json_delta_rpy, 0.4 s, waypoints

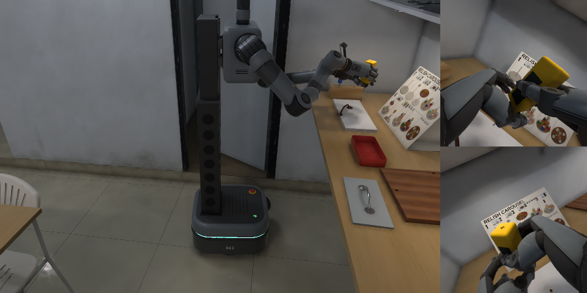R 678 4 247, 63 60 -49, 70 -72 2, 36, tips 23 19 124, 26 72 125, 6 71 124, -15 69 121. L 684 16 192, 49 -78 -37, -84 -54 1, 65, tips 18 -7 124, 27 -89 125, 6 -89 125, -13 -40 66. Base. Camera -16 -1586 702, -2 88 -48, 100 2 -1

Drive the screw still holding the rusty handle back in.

{"right": {"position": {"x": -0.9, "y": -0.4, "z": 1.3}, "grip": 0.22, "thumb": {"thumb_x": 1.8, "thumb_y": 29.5, "thumb_z": -8.8}, "index": {"index_x": -1.1, "index_y": -18.0, "index_z": -4.5}, "middle": {"middle_x": 0.0, "middle_y": -8.8, "middle_z": -3.1}, "ring": {"ring_x": -0.1, "ring_y": -3.2, "ring_z": -0.8}}, "left": {"position": {"x": -32.6, "y": 45.3, "z": 14.7}, "rotation": {"roll": 3.5, "pitch": -2.1, "yaw": -2.1}, "grip": 0.71, "thumb": {"thumb_x": -0.6, "thumb_y": 2.1, "thumb_z": 0.0}, "index": {"index_x": 0.4, "index_y": -0.2, "index_z": -0.1}, "middle": {"middle_x": 0.0, "middle_y": 0.1, "middle_z": 0.0}, "ring": {"ring_x": -0.2, "ring_y": -0.1, "ring_z": -0.4}}}
